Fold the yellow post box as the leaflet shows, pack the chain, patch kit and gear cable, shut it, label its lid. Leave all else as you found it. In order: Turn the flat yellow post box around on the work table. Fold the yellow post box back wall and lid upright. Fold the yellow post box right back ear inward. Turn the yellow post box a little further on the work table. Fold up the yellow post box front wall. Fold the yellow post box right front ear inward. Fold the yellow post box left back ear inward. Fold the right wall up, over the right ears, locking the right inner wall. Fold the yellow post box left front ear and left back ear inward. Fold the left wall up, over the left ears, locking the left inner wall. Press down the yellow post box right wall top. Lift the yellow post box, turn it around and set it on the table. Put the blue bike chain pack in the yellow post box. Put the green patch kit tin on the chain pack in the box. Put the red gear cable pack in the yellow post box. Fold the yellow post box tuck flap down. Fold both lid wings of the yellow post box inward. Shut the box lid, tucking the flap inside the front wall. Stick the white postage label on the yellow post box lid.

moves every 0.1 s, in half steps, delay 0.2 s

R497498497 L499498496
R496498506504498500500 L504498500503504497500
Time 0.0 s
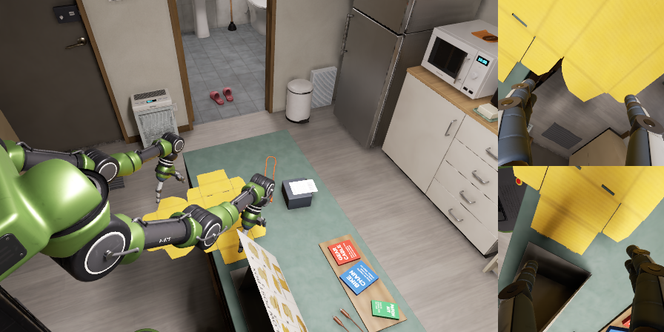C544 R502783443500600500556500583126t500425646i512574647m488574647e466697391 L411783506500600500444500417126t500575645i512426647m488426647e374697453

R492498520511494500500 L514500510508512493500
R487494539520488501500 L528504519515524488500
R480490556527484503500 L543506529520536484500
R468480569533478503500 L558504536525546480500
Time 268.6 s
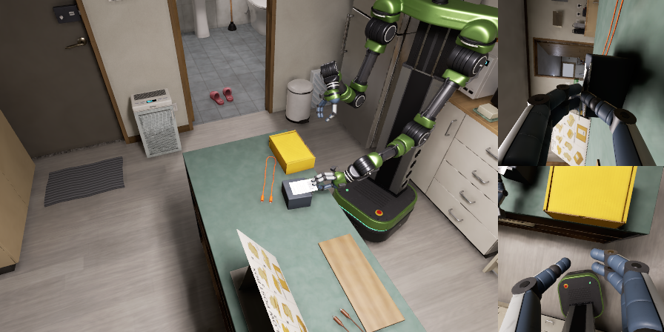C544 R592761610474594476445507583029t500476646i512522646m488523647e648771672 L575786518402500482501600500000t500507645i512493646m488494647e702763576

R374504568505530496500 L553406529503498490500
R371504567507528495500 L548426566502496489500t500495498
R378504562509526495500 L532450605502494489500
R398504553506522493500 L516476635503494490500
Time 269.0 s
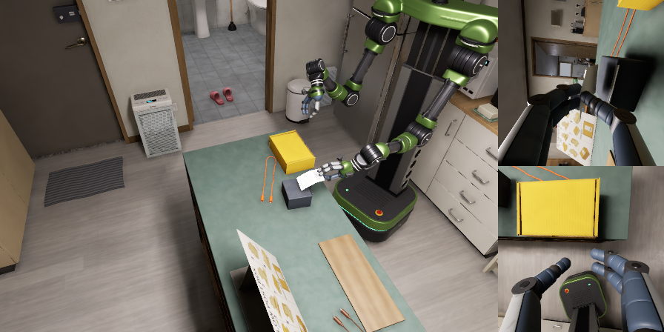C544 R571762621474595482460507591029t500476646i512522646m488523647e637768672 L582771522402506481506600501000t500507645i512493646m488494647e707766579

R422502542505516496500 L506490649503492490500
R454500525504510499500 L503498652503492490500
L503498652502492493500
L503498652502492493500
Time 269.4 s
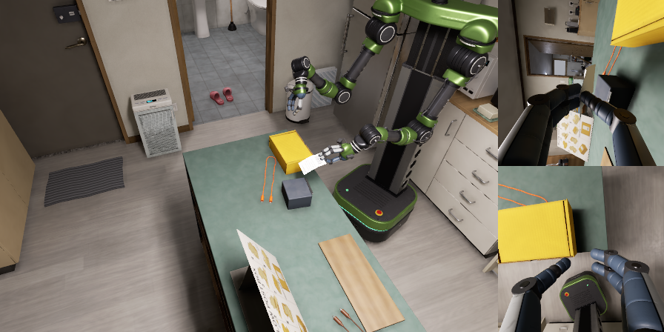C544 R555763629476596487470505595029t500476646i512522646m488523647e628764673 L584769546404513477513599503000t500507645i512493646m488494647e712770590

L503498652502492493500
L503500652504492492500
L500500651504492492500
L500498645504494492500
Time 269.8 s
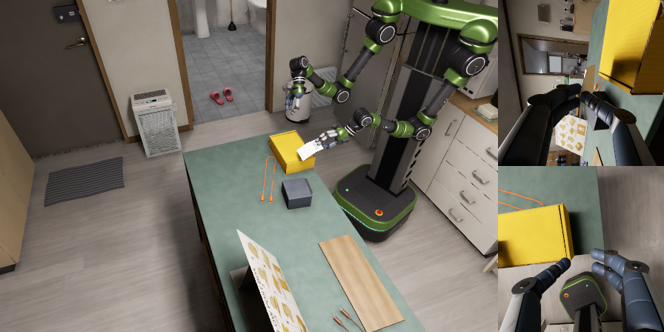C544 R555763629475596488471504596029t500476646i512522646m488523647e628764673 L584769573406518472517598505000t500507645i512493646m488494647e714771597

L501498636502494493500
L503498612502494493500
L502498587
L502498551501498497500
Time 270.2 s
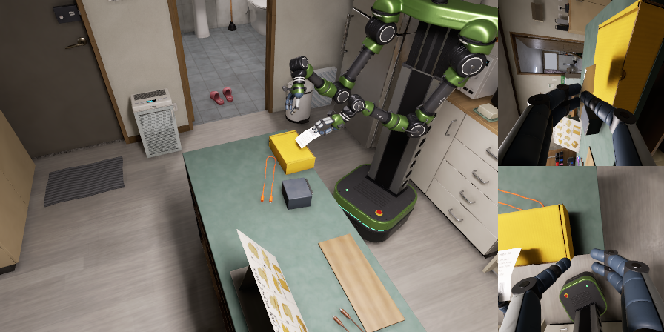C544 R554763629475596488471504596029t500476646i512522646m488523647e628764673 L584769596408523468521597507000t500507645i512493646m488494647e712771604

L503500525
hold
hold
hold
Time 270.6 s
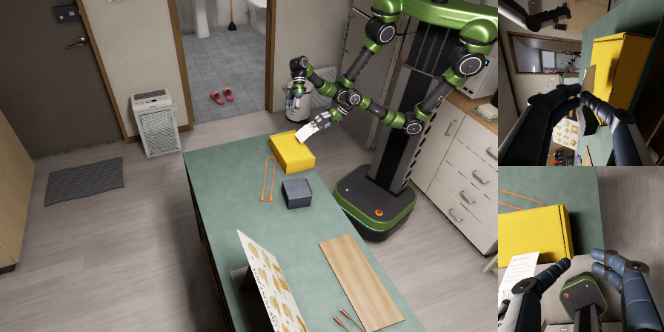C544 R554763629475596488471504596029t500476646i512522646m488523647e628764673 L584769603409524467522597508000t500507645i512493646m488494647e710770606

hold
hold
hold
L503498497
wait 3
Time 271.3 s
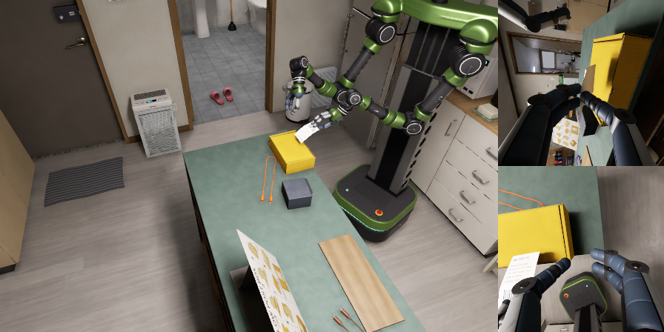C544 R554763629475596488471504596029t500476646i512522646m488523647e628764673 L584769603409524467522597508000t500507645i512493646m488494647e711770606

L482502492499502503500
L457504482498504505500
L432508472496506508500
R500498496 L417510467497506510500
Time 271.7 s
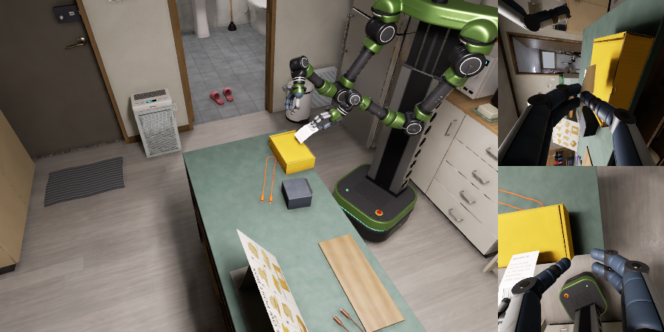C544 R555763629475596488471504596029t500476646i512522646m488523647e628764673 L581769601408523468521597507000t500507645i512493646m488494647e709770606

R492506479502498495500 L413512466497508510500i500503499m500506497
R482514458505498490500 L418516468
R466528431508496482500 L440524475500506500500
R455536412511496479500 L462534484504504492500
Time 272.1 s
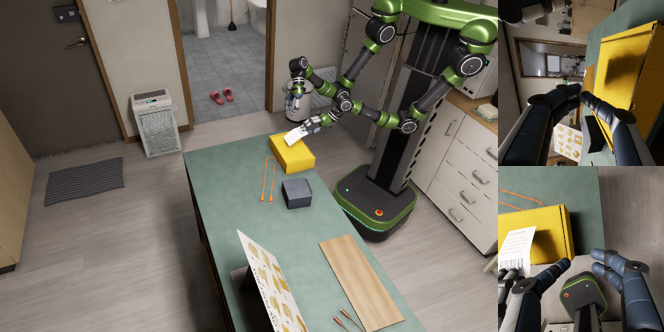C544 R553764627478597489470504595029t500476646i512522646m488523647e626763671 L566772596406517471517598505000t500507645i512492646m488495646e699766604

R448542400513494476500 L490538495506502483500
R447542398513494476500 L509538501507500474500
R456536410511496479500 L520534508509500471500
R465528428509496484500 L522530507509500471500
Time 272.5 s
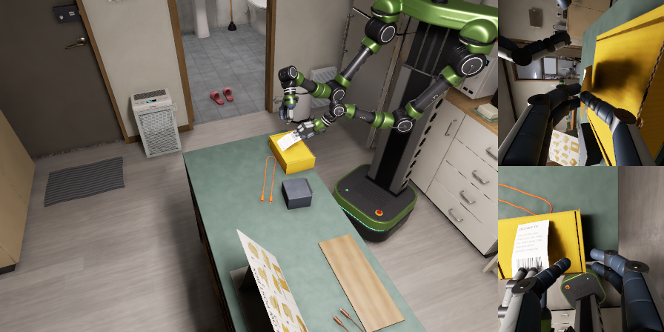C544 R544771611492600496468501595029t500476646i512522646m488523647e615753661 L562778594407526473525597507000t500507645i512492646m488495646e694763603

R480516456505498490500 L517520506506500481500
R492506479 L510508503
hold
hold
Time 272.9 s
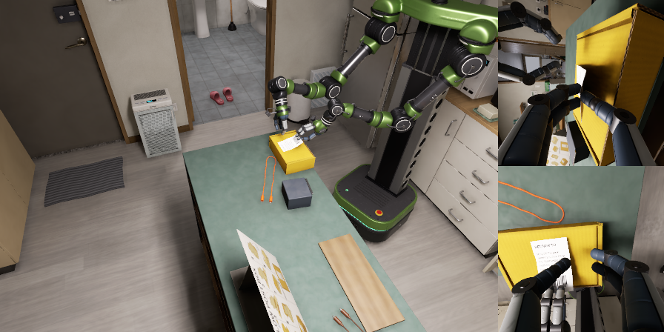C544 R540775601500600500466500594029t500476646i512522646m488523647e608745655 L564783595411538474537592511000t500507645i512492646m488495646e692762603

hold
hold
R509506484
R514514467
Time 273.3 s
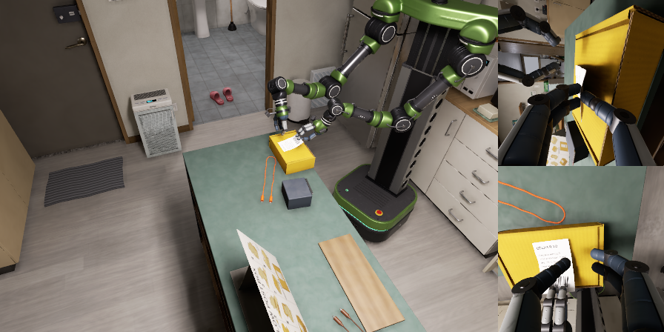C544 R540775601500600500466500594029t500476646i512522646m488523647e608745655 L564783595411539474537592511000t500507645i512492646m488495646e692762603

R522522449
R524526442
R523532447 L502498499m500504499
R518534457 L500500500
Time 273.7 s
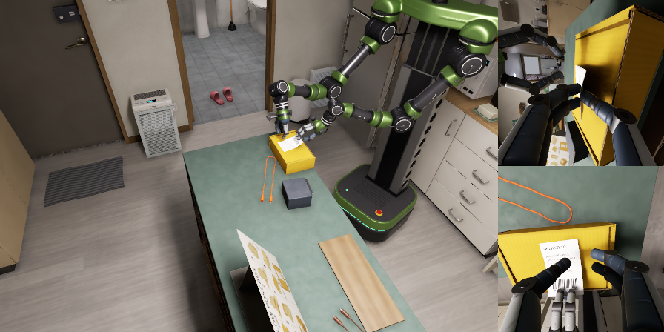C544 R542779594500600500466500594029t500476646i512522646m488523647e609745652 L564783595411539474537592511000t500507645i512492646m488495646e692762603

R512536474 L499500498
R508534486 L499500498
R505534496
R504530499
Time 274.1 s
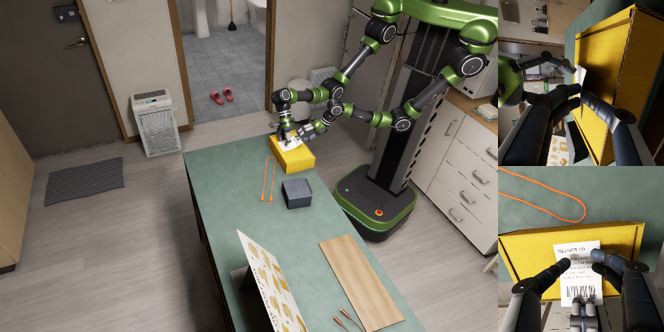C544 R544786588500600500466500594029t500476646i512522646m488523647e611745650 L564783595411539474537592511000t500507645i512492646m488495647e692762603

R504520500
R504518500i500501501 Lt500494497m500505497
hold
Ri500501501
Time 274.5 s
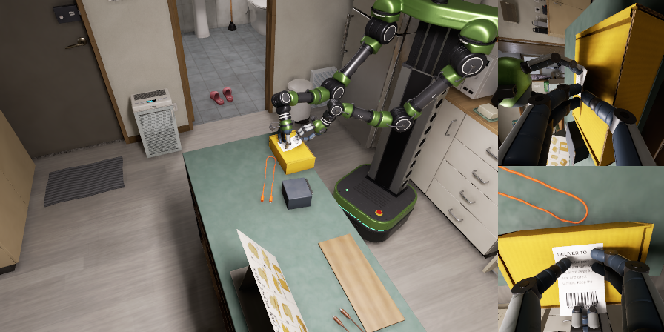C544 R544787588499600500466500594029t500476645i512522646m488523646e611745650 L564783595411538474537592511000t500508645i512493646m488494647e692761603

hold
Ri500502501
Lt500497499i500501500m500503499
Rt500499501 L502498499t500500501i500501500m500501500
L500496500t500502500i500498500m500498500
L500494500t500503500i500497500m500497500
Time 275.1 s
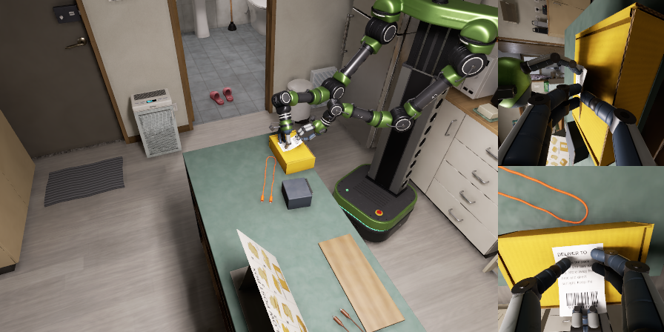C544 R544787588499600500466500594029t500476645i512522646m488523646e611745650 L564783595411538474537592511000t500507645i512493647m488494647e691761603

Rt500498501m500500501 L499494498t500504500i500495500m500496500
Ri500502502 L499494498t500508500i500492500m500491500
L499494498t500514500i500488500m500487500
L499492498t500515499
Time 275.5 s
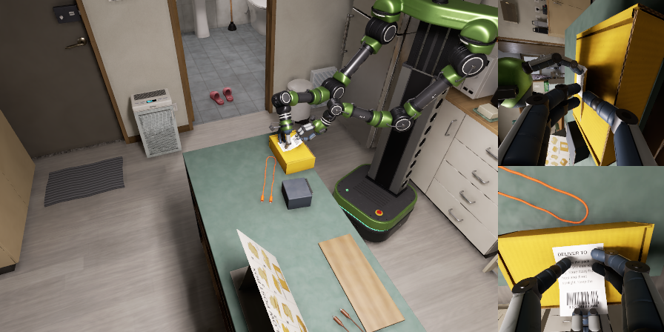C544 R544787588499600500466500594029t500477645i512523646m488523646e611745650 L564782595411538474537592511005t500512646i512489647m488491647e691761603

Lt500512499
Lt500507499
Rt500497501
Ri500503502 Lt500501500
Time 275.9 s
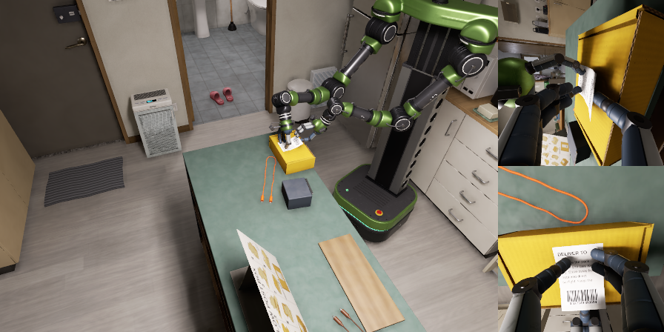C544 R544787588499600500466500594029t500477645i512522646m488523647e611745650 L563781595411538474537592511032t500527645i512479647m488479647e691761603

hold
Rm500501501 Lt500499501
Lt500499501
Ri500504502 Lt500498501
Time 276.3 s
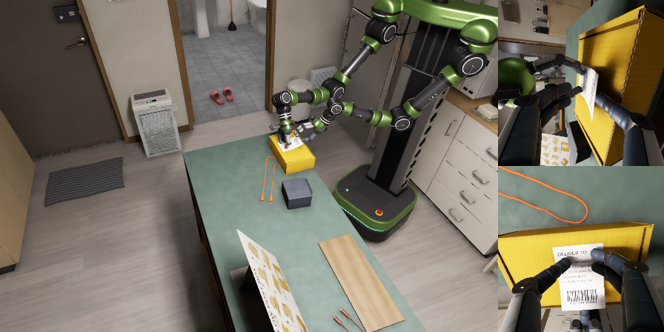C544 R544787588499600500466500594029t500476645i512522646m488523647e611745650 L563781595411538474537592511032t500528645i512478647m488478647e691761603

Lt500498501
Lt500498500
L502498499t500498500
L504498500t500498500
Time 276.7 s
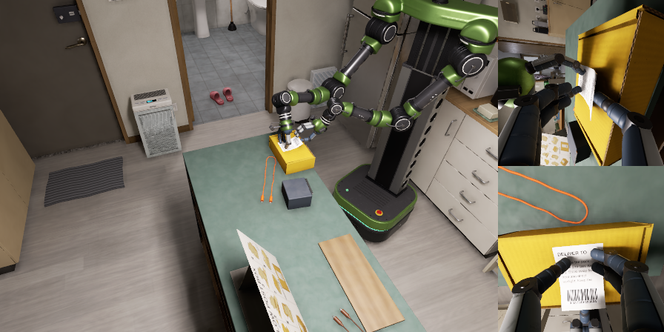C544 R544787588499600500466500594029t500476645i512522647m488523647e611745650 L563781595411539474537592511031t500526646i512478647m488478647e691761603

Ri500505502 L507500502t500498500
Rt500496501 L509500501t500498500
Rm500502500 L510500503
L512498504t500498499
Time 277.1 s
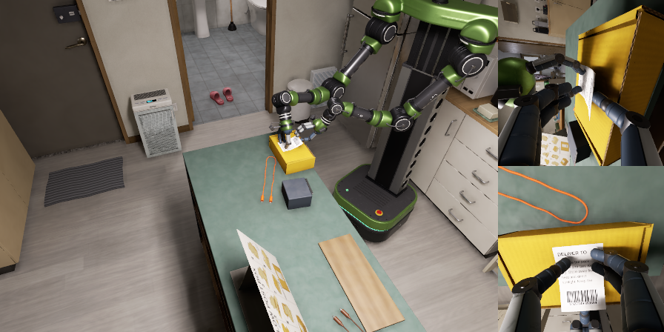C544 R544787588499600500466500594029t500476645i512522647m488523647e611745650 L564781595411538474537592511029t500524646i512478647m488478647e691761603

L515498505
Ri500506502 L517498506t500497498
L522498507
L526498507501500497500t500496498
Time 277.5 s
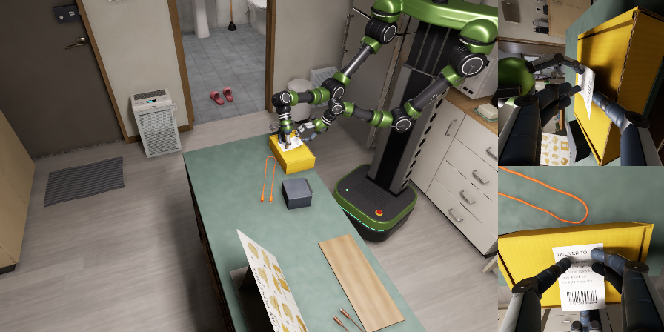C544 R544787588499600500466500594029t500477645i512522646m488523646e611746650 L565782595411538474537592511030t500525647i512478647m488478647e693762603

L532496512
Rt500496501 L534496511
Rm500500501 L519498506t500500501
Lt500501501
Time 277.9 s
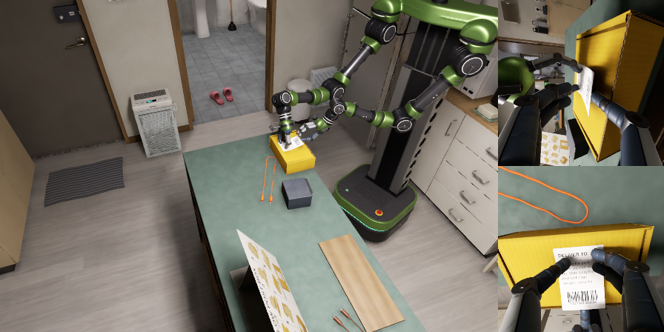C544 R544787588499600499466500594030t500476645i512523646m488524647e611746650 L569781597412539474537592511027t500522645i512478647m488478647e696764604

hold
Lt500501500
hold
Ri500506502
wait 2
L499502498
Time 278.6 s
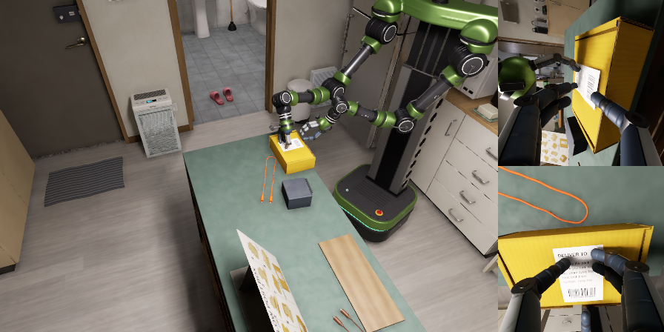C544 R544787588499600500466500594030t500476645i512523646m488523647e611745650 L570781597412539474538592511028t500523646i512478647m488478647e696764604

hold
Rm500499500
Ri500507502 L500500500
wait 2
R503514501t500495501i500508502m500501500 L501500497
R503500501t500493501i500510502m500502500 L514494491
R508484504i500511502m500503500 L532488482
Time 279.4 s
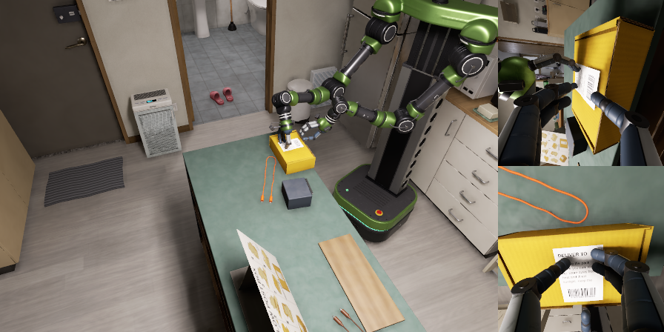C544 R544787588499600500466500594030t500476645i512523646m488523647e611745650 L570781597412539474537592511028t500523646i512478647m488478647e696764604

R527478509t500493501i500511502 L551482471
R547480517t500499500m500501500 L566476465
R551494517t500503499i500497499 L573470462
R544512516t500504499i500493498 L575470462
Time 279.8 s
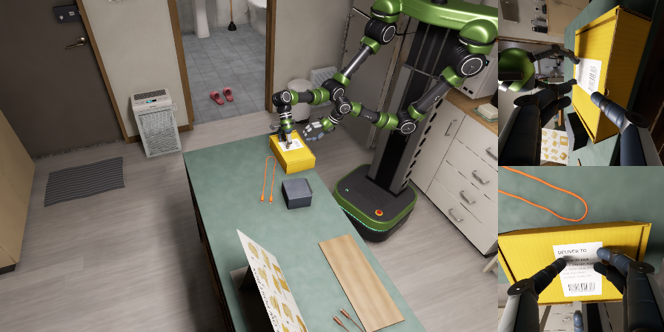C544 R547785589500600500466500594043t500469646i512533648m488526647e614748651 L576779593412539474538592511028t500523646i512478647m488478647e702767602

R526524507 L565474463
R512528504 L553482470
R504520500t500501500 L531488480
R502512499i500500501m500499500 L516496492
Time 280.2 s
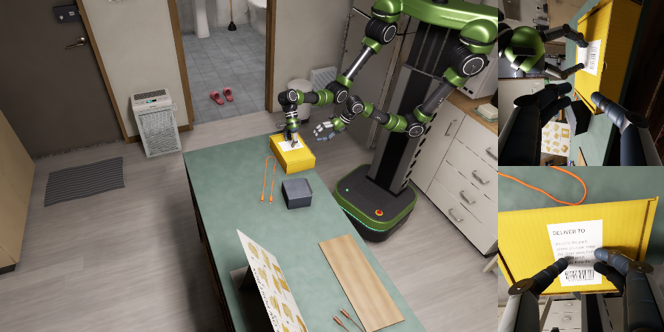C544 R553787591500600500466500594037t500473645i512527646m488526647e618752653 L588775587412539474538592511028t500523646i512478647m488478647e710770600

R503496501t500504499i500497500m500496499
R508480504t500508498i500494499m500493498
R527476509t500510497i500493498m500492498
R549478516t500497501i500501501m500503501
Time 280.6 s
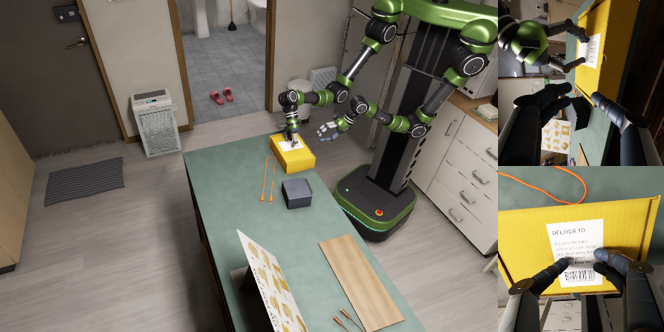C544 R553786591500600500467500594028t500478644i512524646m488521645e618752653 L590775585412539474538592511028t500523646i512478647m488478647e712771600

R556498518
R546512515
R527526509
R512530504
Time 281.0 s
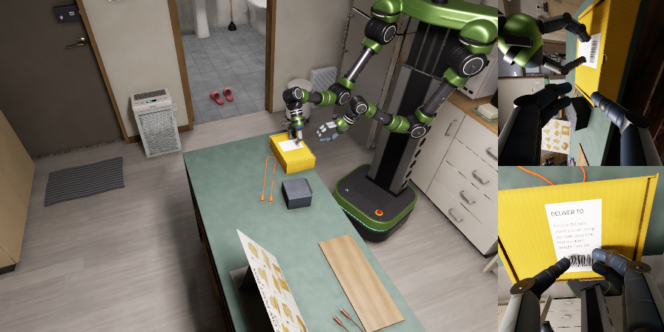C544 R560785594500600500466500594034t500474645i512525647m488525647e623757655 L590774586412539474538592511028t500523646i512478647m488478647e712771600

R503522501
R502516499
hold
L499500498
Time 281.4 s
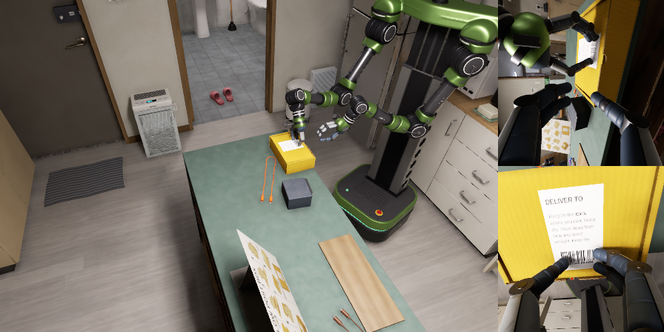C544 R562788594499600500467500594035t500473645i512525646m488525647e625758656 L590774586412539474537592511028t500523646i512478647m488478647e712771600

hold
hold
hold
R501494502t500494501i500505501m500505500 Lt500504500i500496500m500496500
R501470504t500484501i500515501m500515500 Lt500512500i500488500m500487500
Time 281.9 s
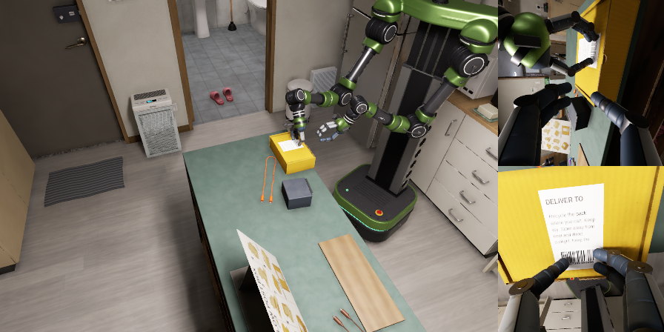C544 R562788594499600500467500594035t500474645i512526646m488526647e625758656 L590774586412539474537592511028t500523646i512478647m488478647e712771600

R503442520499500503500t500477500i500523500m500520500 Lt500520500i500480500m500480500
R507418542495500510500t500485500i500515500m500513500 Li500483500m500483500
R512412572494500517500t500495500i500506500
R514416591493500522500t500501500i500499500m500501500
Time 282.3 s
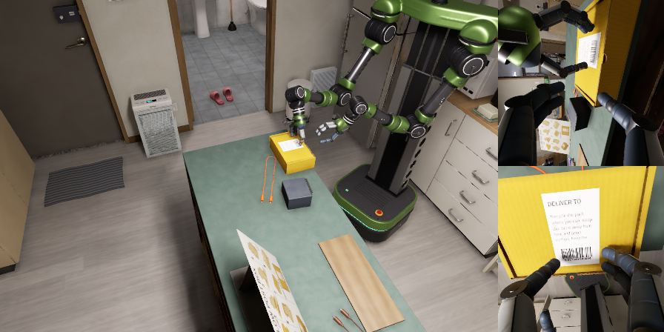C544 R562778598496600498467500594073t500454646i512545647m488543647e624758657 L589774585412539474538592511065t500542646i512460647m488460647e712771600

R513422600490502525500t500502500
R513428598488504526500
R510438586487504524500
R510452567491504521500
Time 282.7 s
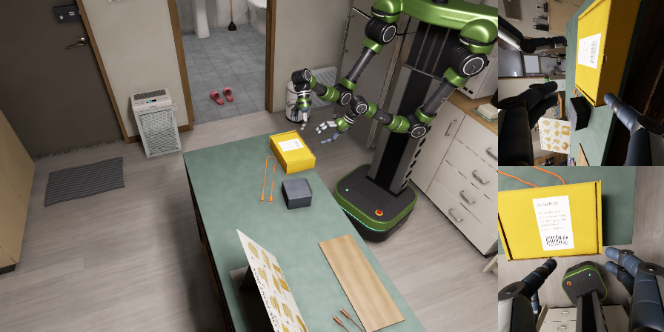C544 R563767613483598493467501595071t500455646i512543647m488543647e629763665 L590774586412539474538592511069t500544646i512458647m488458647e712771600

R507470542494504513500
hold
hold
hold
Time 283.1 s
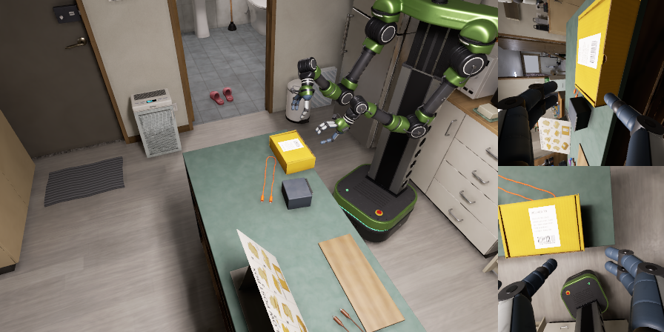C544 R564760622474596488469503595071t500455646i512543647m488543647e632765670 L590774586412539474538592511069t500544646i512458647m488458647e712771600

hold
hold
L504498500
L507496502
hold
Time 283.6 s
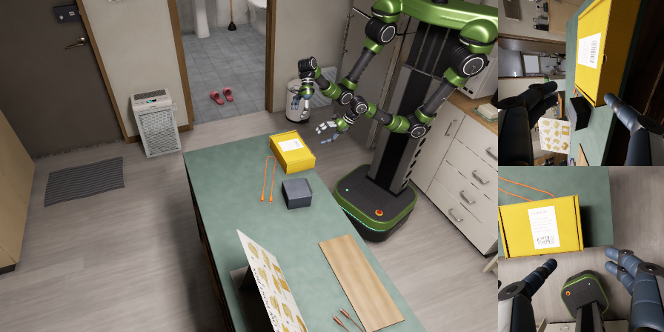C544 R564760622474596489469503595071t500455646i512543647m488543647e631765670 L590774586412539474538592511069t500544646i512458647m488458647e712771600

L504498500
hold
hold
hold
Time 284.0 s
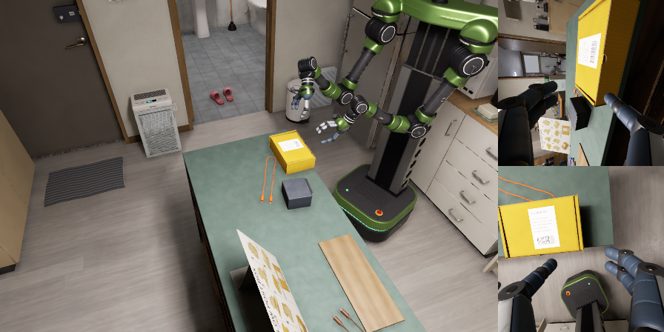C544 R564760622474596489469503595071t500455646i512543647m488543647e631765670 L590774586412539474538592511069t500544646i512458647m488458647e712771600

hold
hold
hold
hold
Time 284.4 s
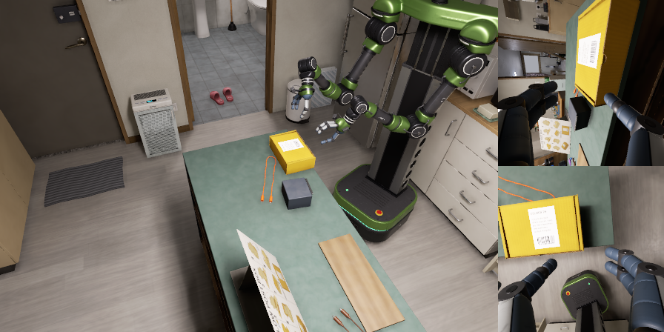C544 R564760622474596489469503595071t500455646i512543647m488543647e631765670 L590774586412539474538592511069t500544646i512458647m488458647e712771600

hold
hold
hold
hold
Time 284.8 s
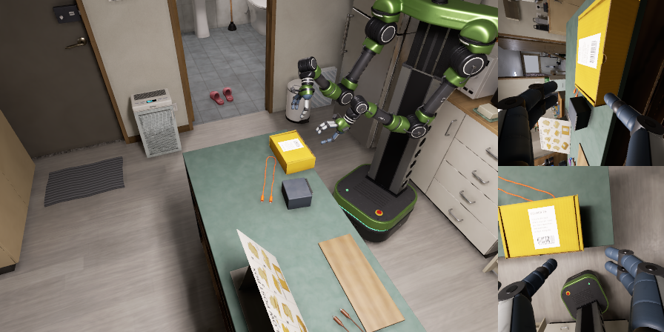C544 R564760622474596489469503595071t500455646i512543647m488543647e631765670 L590774586412539474538592511069t500544646i512458647m488458647e712771600

done
